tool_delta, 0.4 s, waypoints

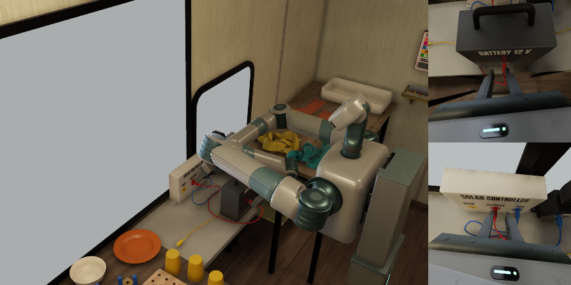R -32 1249 1675, -42 84 35, 64 0 77, 32. L 214 1249 1513, -43 87 25, 49 0 87, 32. Base. Camera 1336, 1 53 85, 100 -3 0

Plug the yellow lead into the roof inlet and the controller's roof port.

R489607475473498541500 L503394491528500452500 B500500500
